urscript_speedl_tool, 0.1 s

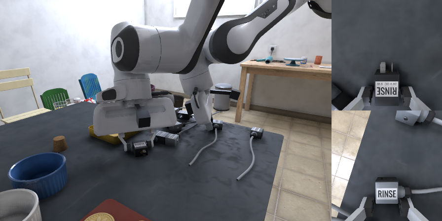R 137 253 593, 35 93 -8, -24 0 -97, 37. L -65 254 456, 11 95 -31, -95 0 -32, 42. Camera 269, 0 34 94, 100 -1 0

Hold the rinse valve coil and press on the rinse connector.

speedl(in_tool([0.000, -0.001, 0.000, 0.00, 0.00, 0.00]), a=5) # right
rq_move(205) # right
speedl(in_tool([-0.001, 0.000, 0.000, 0.00, 0.00, 0.00]), a=5) # left
rq_move(194) # left
